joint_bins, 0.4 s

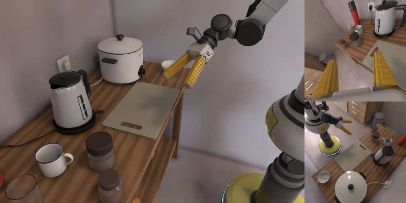R joints 2 19 151 48 65 125, 534 163 242, 44 67 -60, 73 -66 -20, 111. Torso joints 130. Camera 371 846 644, 28 -77 -57, -94 -35 1

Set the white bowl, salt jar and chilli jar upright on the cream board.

80 153 115 67 101 187 255 128
